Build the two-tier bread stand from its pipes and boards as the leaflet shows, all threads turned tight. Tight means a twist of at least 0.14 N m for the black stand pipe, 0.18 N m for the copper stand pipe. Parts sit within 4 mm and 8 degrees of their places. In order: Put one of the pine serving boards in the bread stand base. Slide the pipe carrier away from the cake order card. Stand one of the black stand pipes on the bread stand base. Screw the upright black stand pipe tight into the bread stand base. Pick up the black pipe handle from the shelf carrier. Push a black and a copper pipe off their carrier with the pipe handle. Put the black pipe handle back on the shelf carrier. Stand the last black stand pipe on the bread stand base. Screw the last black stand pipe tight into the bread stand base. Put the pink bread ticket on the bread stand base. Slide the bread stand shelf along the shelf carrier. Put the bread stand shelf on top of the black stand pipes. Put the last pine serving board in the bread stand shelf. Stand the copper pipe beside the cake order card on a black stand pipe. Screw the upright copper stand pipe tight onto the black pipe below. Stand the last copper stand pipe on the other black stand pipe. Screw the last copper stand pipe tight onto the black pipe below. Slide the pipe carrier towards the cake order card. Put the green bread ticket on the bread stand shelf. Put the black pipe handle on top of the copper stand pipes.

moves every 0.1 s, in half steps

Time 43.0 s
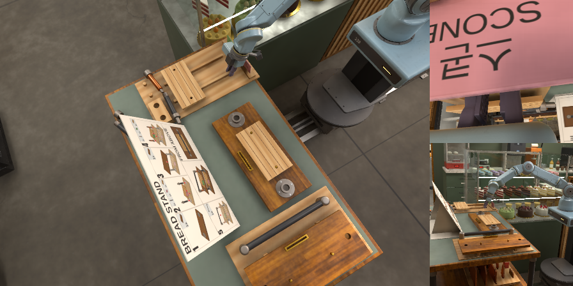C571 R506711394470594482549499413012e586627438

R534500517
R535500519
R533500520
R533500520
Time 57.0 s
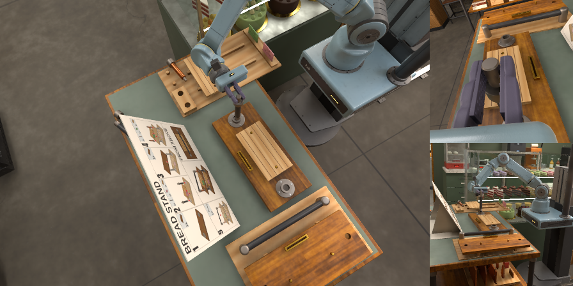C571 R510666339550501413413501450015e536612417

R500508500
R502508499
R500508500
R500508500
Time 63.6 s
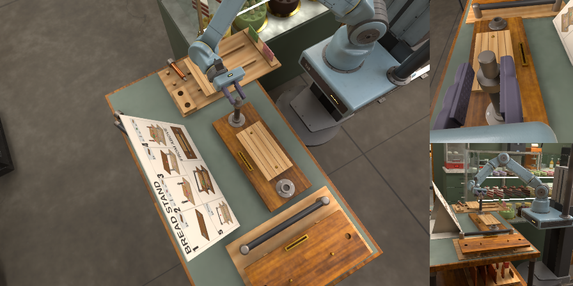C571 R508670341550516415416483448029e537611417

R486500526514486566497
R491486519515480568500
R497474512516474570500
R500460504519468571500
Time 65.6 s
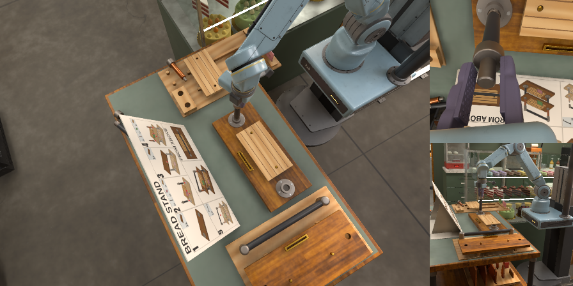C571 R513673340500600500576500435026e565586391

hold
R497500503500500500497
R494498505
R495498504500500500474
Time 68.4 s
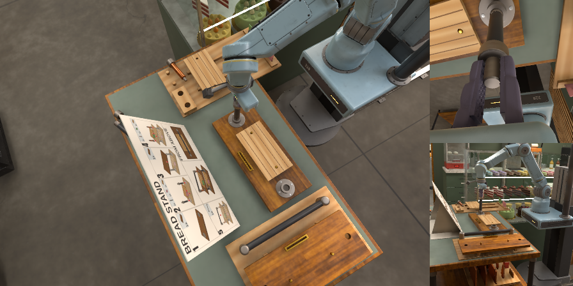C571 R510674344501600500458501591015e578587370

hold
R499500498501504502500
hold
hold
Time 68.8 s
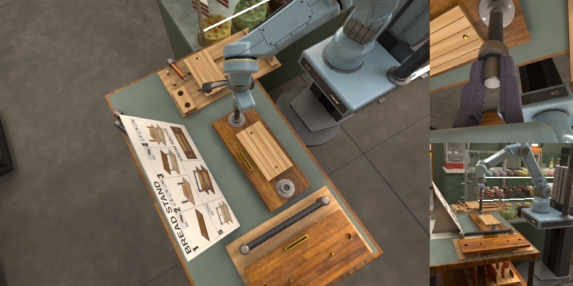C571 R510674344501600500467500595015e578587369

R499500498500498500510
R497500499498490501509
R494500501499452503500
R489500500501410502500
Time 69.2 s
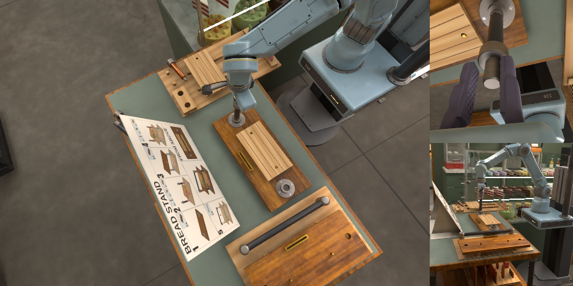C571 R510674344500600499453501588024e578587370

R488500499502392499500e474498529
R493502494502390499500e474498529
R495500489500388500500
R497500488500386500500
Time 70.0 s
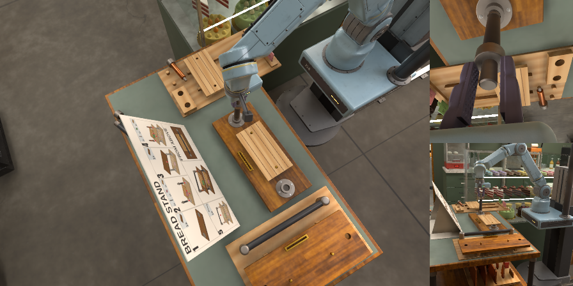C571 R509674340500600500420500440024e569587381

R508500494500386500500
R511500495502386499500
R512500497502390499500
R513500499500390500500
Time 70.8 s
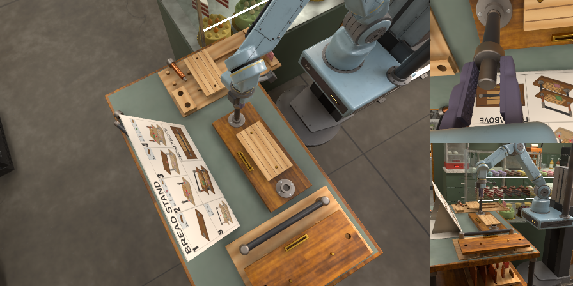C571 R513674340500600500570500429024e564586392

R507500510502390499500
R503500512500392500500
R502500510500394500500
R500500511500394500500
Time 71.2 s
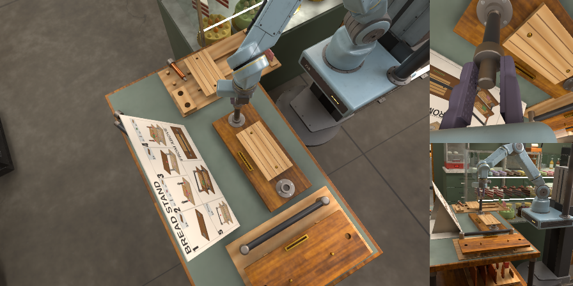C571 R514673342500600500600500503024e561587398

R496500511500394500500
R494500511500394500500
R493500510500396500500
R494500505500396500500
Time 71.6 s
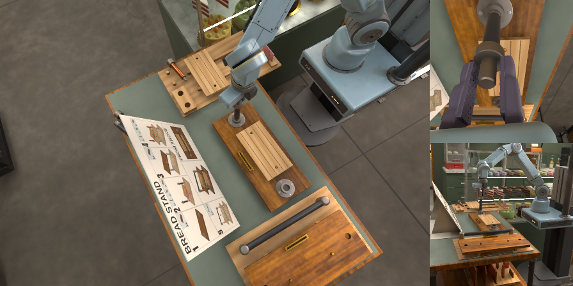C571 R513673344500600500567500574024e558589403

R491500500500398500500e475520522
R490500498502422499500e477518517
R493500499500464500500
R501500497500490500476
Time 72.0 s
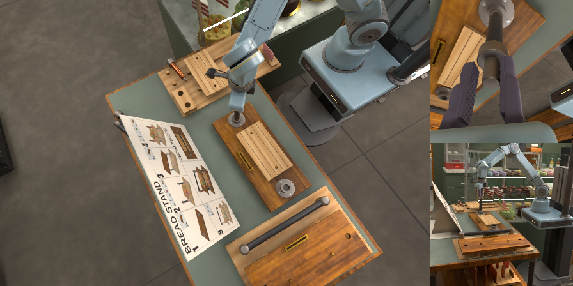C571 R511673344500600500518500598024e554592407

hold
hold
hold
hold
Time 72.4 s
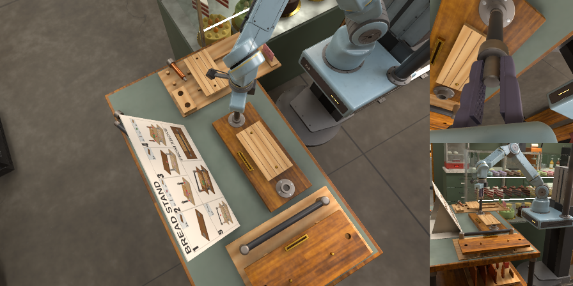C571 R511673344500600500518500598015e554592406

hold
R500500500500524500500
R504500498500566500500
R505500498498596501500
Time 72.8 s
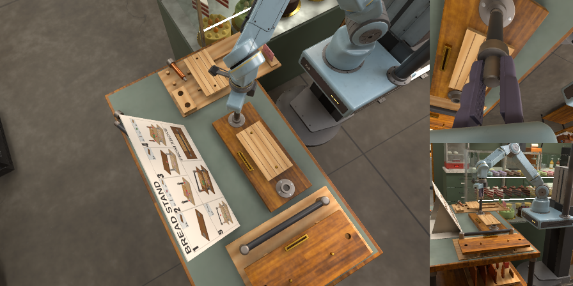C571 R512673344500600500540500591015e555591405

R505500498498604501500
R505500496500608500500
R505500496500610500500
R503500497500608500500
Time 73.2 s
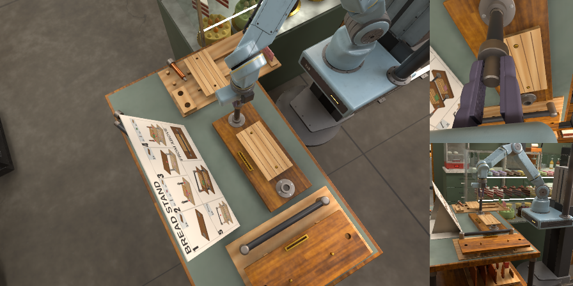C571 R513673342500600500594500534015e560588399

R502500495500604500500
R502500495500606500500e514494478
R500500496500608500500
R500500496500610500500
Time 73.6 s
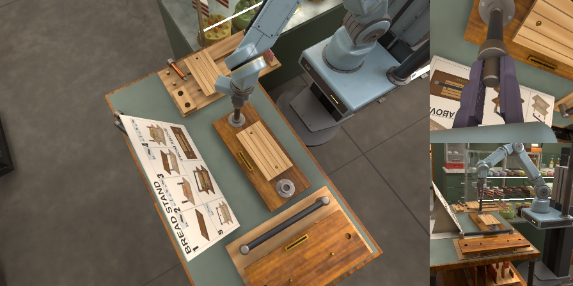C571 R512674341500600499590500456015e563587394

R498500496500612500500
R498500496500610500500
R497500497500612500500
R497500499500610500500
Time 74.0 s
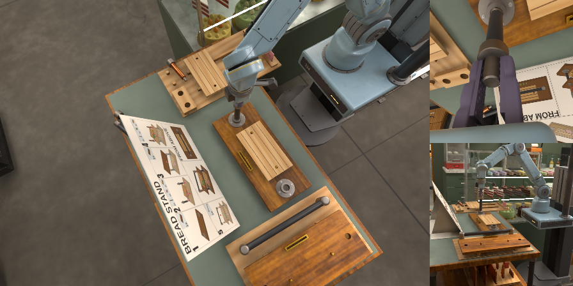C571 R511674340500600500526500404015e566586388

R497500499500610500500
R498500501500612500500e509500481
R498500501500614500500
R498500501497612499500
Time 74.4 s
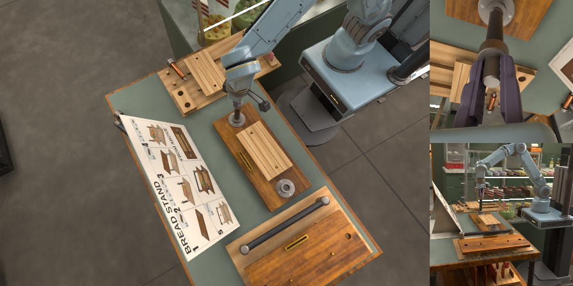C571 R510674341500600500446500416015e568586384

R499500503498612501500
R499500503498610501500
R501500502498612501500
R502500504498610501500
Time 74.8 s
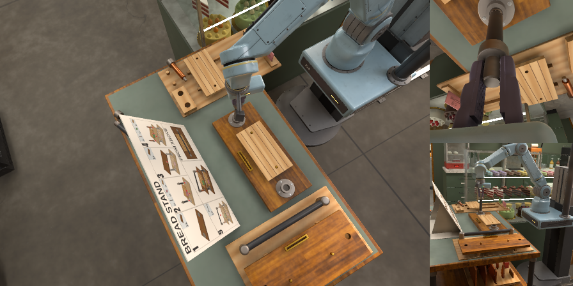C571 R509674342500600500401500484015e571586378

R503500503498614501500
R503500503498612501500
R505500502498610501500
R505500502498614501500e519502478
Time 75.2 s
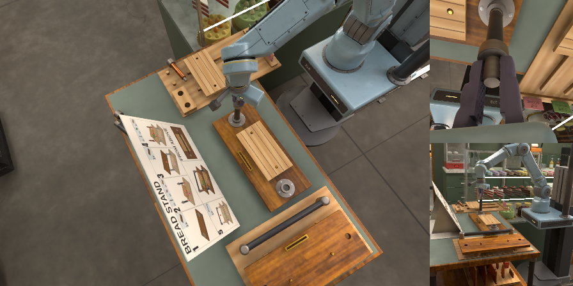C571 R510674343501600500423501564015e575586373

R504500500499610503500
R504500498499574503500
R501500497499528503500
R499500498
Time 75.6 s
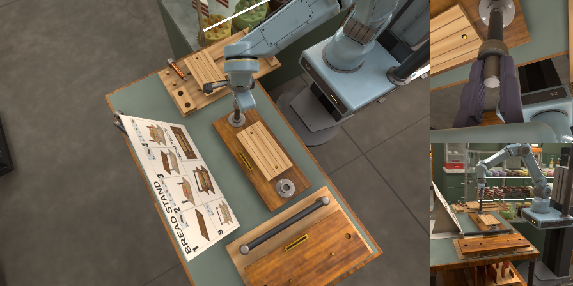C571 R511674344501600500467501594015e578587370

hold
R499500498500500500510
R499500498500500500509
R497500499500494500500
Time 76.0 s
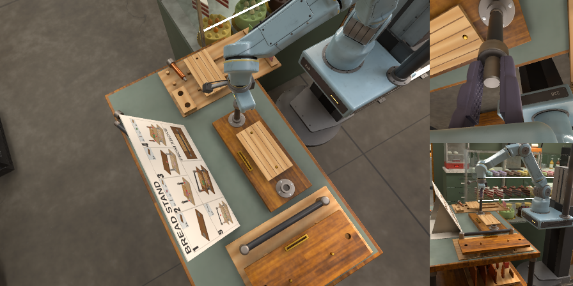C571 R510674344501600500467501594022e578587370

R495500498500456500500
R489500500500414500500
R488500499500392500500
R491500495500388500500
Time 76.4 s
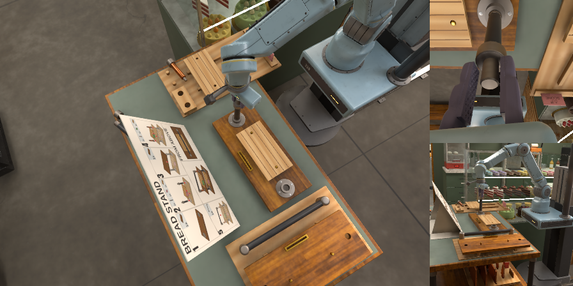C571 R509674344501600500423501564024e575587373

R495500489500388500500
R497500488500384500500
R501500488500382500500e479500527
R503500488500382500500e482500528
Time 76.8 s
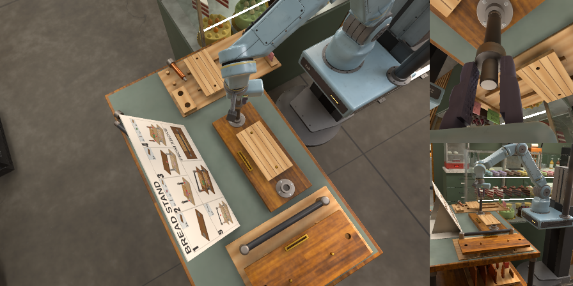C571 R508674341501600499402500482024e571587379

R504500489500386500500e484500523
R507502490502386499500e486500522
R510500493502386499500
R511500495500384500500
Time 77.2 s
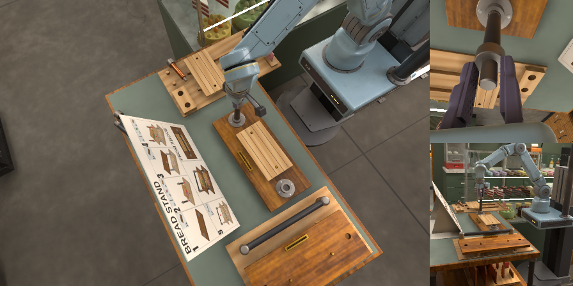C571 R510674339501600500451500413024e567587383

R512500497500388500500
R511500500500388500500
R512500501500390500500
R511500504500390500500
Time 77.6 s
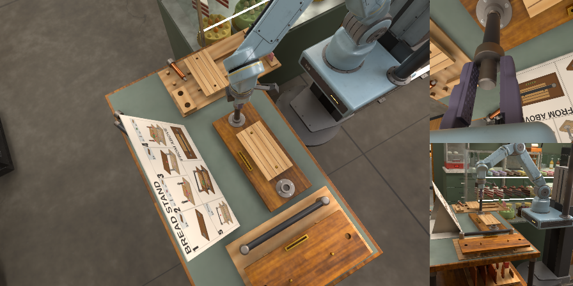C571 R512674339500600500533500405024e565586389

R510500507501390502500
R508500507501390502500
R509500509500388500500
R505500511502392499500e482506532
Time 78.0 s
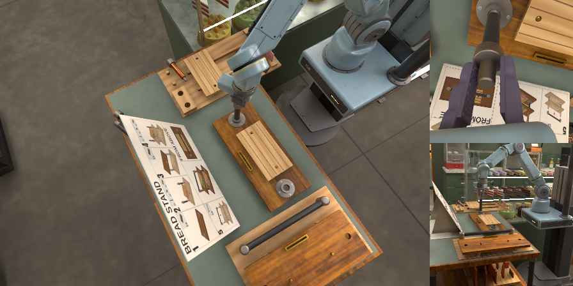C571 R514674341500600500592500461024e564586394

R500500511502394499500
R499500512500392500500
R499500512500392500500
R496500511500394500500
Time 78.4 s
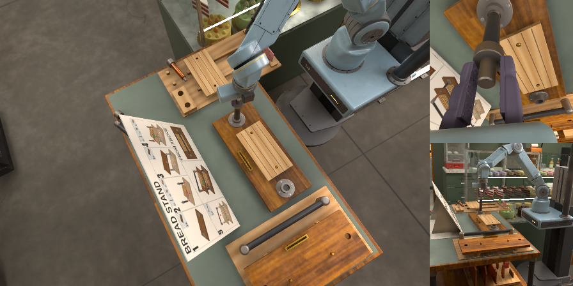C571 R514674343500600500592500540024e560588401

R493502510500394500500
R492500506500396500500
R489500500502396499500
R490500498502418499500
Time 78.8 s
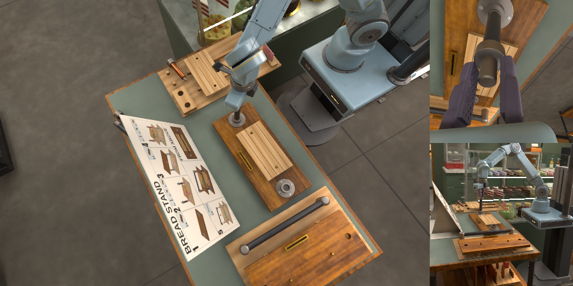C571 R512674344500600500537500593024e555591405

R495500498500458500500
R499500498500488500476
hold
hold
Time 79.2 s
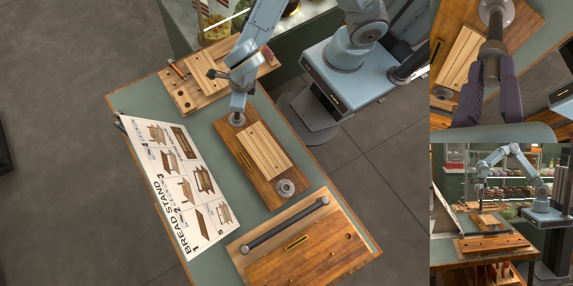C571 R511674344500600500518500598015e554592406

hold
R502500499500522500500
R504500498498564501500e508494494
R505500498498594501500
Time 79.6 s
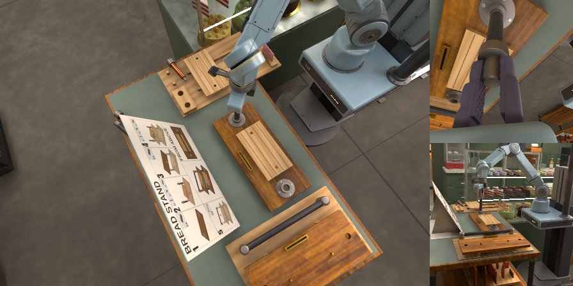C571 R512674344500600500538500592015e555591405

R507500497500606500500
R506500495500606500500
R505500496500606500500
R504500494500608500500
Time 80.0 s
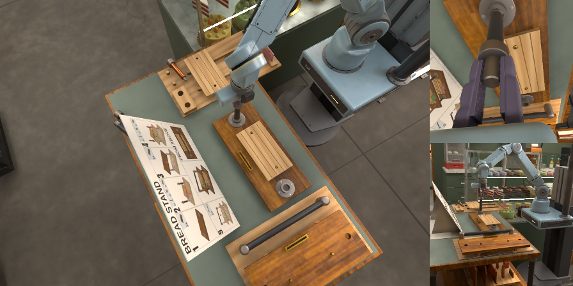C571 R513674343500600500593500537015e559588400

R502500495500606500500
R502500495500608500500
R500500496500608500500
R500500496500610500500
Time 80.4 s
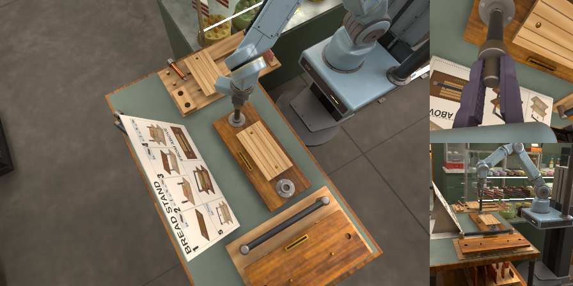C571 R513674341500600500590500457015e563587394

R498500496500610500500e512496479
R498500496500614500500
R497500497500614500500
R497500499500612500500
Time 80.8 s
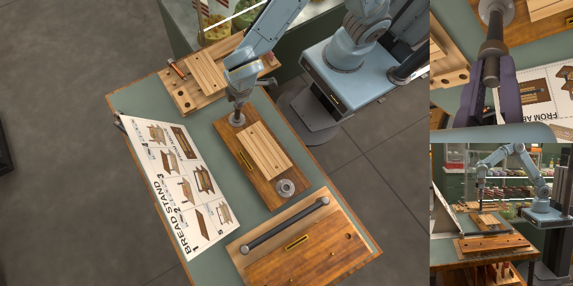C571 R511674340500600500528500404015e565586389

R497500499500610500500
R498500501500612500500
R498500501500612500500
R498500501500612500500
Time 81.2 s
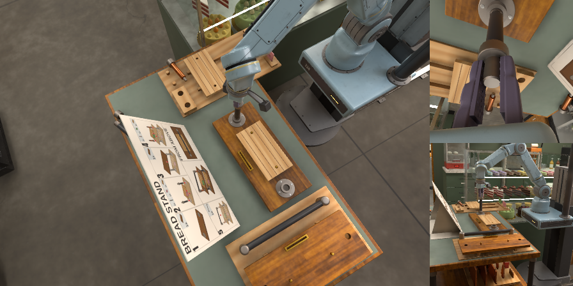C571 R510674341500600500447500415015e568586383

R499500503498610501500
R499500503498612501500e512500483
R502500504498612501500
R502500504498612501500
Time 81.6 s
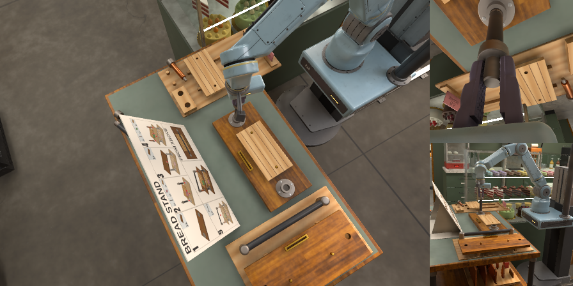C571 R509674342500600500402500482015e571586379

R503500503498612501500
R503500503498612501500
R505500502498612501500
R505500502498612501500
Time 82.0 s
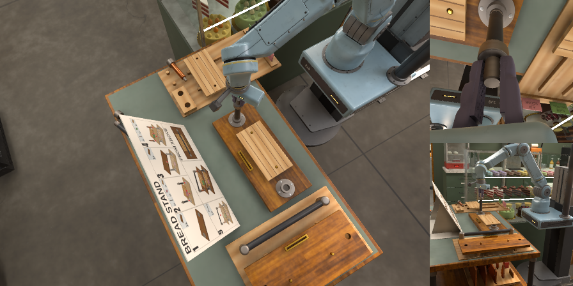C571 R510674343501600500422501562015e575587373

R507500501498608501500
R504500500498578501500
R502500499500536500500e505498496
hold
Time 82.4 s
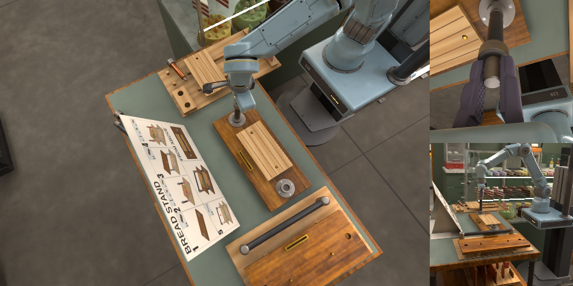C571 R511675344501600500467501594015e578587370

hold
R499500498501498502510
R499500498501490502509
R496500500500452500500
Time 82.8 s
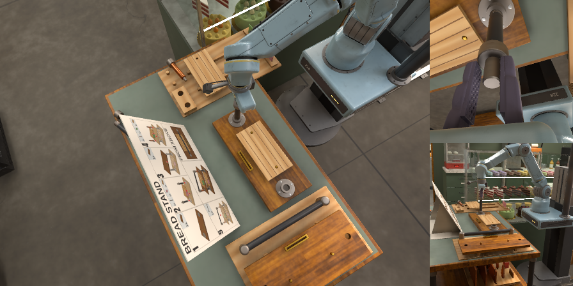C571 R510675344500600500465500594024e578587370

R491500500500410500500
R489500496500392500500
R490500493500386500500
R494500492502386499500
